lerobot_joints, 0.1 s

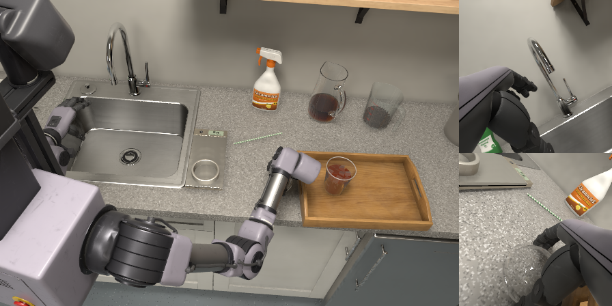R joints 27 27 77 49 -76 -39, 591 -411 13, 1 1 -100, 83 56 2, 94, tips 14 -6 124, 25 101 125, 5 104 125, -11 40 61, -27 38 56. L joints -7 -10 129 -4 -40 0, 515 244 156, 71 -5 -70, -70 -13 -70, 96, tips 15 12 123, 26 -105 124, 5 -106 125, -16 -106 122, -40 -102 103. Torso joints 518. Base. Camera -219 -440 1083, 62 16 -77, 29 -96 4
{"right_j1.pos": 27.4, "right_j2.pos": 27.3, "right_j3.pos": 77.1, "right_j4.pos": 49.2, "right_j5.pos": -76.4, "right_j6.pos": -39.3, "right_grip.pos": 97, "right_thumb_x.pos": 14.4, "right_thumb_y.pos": -6.2, "right_thumb_z.pos": 123.9, "right_index_x.pos": 25.5, "right_index_y.pos": 101.0, "right_index_z.pos": 125.1, "right_middle_x.pos": 5.0, "right_middle_y.pos": 103.6, "right_middle_z.pos": 124.6, "right_ring_x.pos": -11.4, "right_ring_y.pos": 40.4, "right_ring_z.pos": 61.1, "right_little_x.pos": -27.2, "right_little_y.pos": 37.8, "right_little_z.pos": 55.7, "left_j1.pos": -7.1, "left_j2.pos": -10.2, "left_j3.pos": 129.1, "left_j4.pos": -3.8, "left_j5.pos": -39.9, "left_j6.pos": 0.2, "left_grip.pos": 100, "left_thumb_x.pos": 15.0, "left_thumb_y.pos": 12.0, "left_thumb_z.pos": 123.1, "left_index_x.pos": 25.9, "left_index_y.pos": -105.4, "left_index_z.pos": 124.4, "left_middle_x.pos": 5.0, "left_middle_y.pos": -106.2, "left_middle_z.pos": 125.3, "left_ring_x.pos": -16.1, "left_ring_y.pos": -106.3, "left_ring_z.pos": 121.7, "left_little_x.pos": -39.7, "left_little_y.pos": -102.0, "left_little_z.pos": 103.2, "t1.pos": 518.0, "forward.pos": 0.0, "left.pos": 0.0, "turn_left.pos": 0.0}

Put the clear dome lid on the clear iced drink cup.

{"right_j1.pos": 27.5, "right_j2.pos": 27.3, "right_j3.pos": 77.2, "right_j4.pos": 48.9, "right_j5.pos": -77.0, "right_j6.pos": -38.9, "right_grip.pos": 81, "right_thumb_x.pos": 15.3, "right_thumb_y.pos": 0.1, "right_thumb_z.pos": 125.3, "right_index_x.pos": 25.6, "right_index_y.pos": 96.8, "right_index_z.pos": 126.1, "right_middle_x.pos": 5.0, "right_middle_y.pos": 101.4, "right_middle_z.pos": 125.1, "right_ring_x.pos": -11.4, "right_ring_y.pos": 41.2, "right_ring_z.pos": 60.4, "right_little_x.pos": -27.1, "right_little_y.pos": 38.5, "right_little_z.pos": 54.6, "left_j1.pos": -7.1, "left_j2.pos": -10.1, "left_j3.pos": 129.1, "left_j4.pos": -3.8, "left_j5.pos": -39.9, "left_j6.pos": 0.2, "left_grip.pos": 100, "left_thumb_x.pos": 15.0, "left_thumb_y.pos": 11.9, "left_thumb_z.pos": 123.1, "left_index_x.pos": 25.9, "left_index_y.pos": -105.4, "left_index_z.pos": 124.4, "left_middle_x.pos": 5.0, "left_middle_y.pos": -106.2, "left_middle_z.pos": 125.3, "left_ring_x.pos": -16.1, "left_ring_y.pos": -106.3, "left_ring_z.pos": 121.7, "left_little_x.pos": -39.7, "left_little_y.pos": -102.0, "left_little_z.pos": 103.2, "t1.pos": 517.8, "forward.pos": 0.0, "left.pos": 0.1, "turn_left.pos": 0.0}
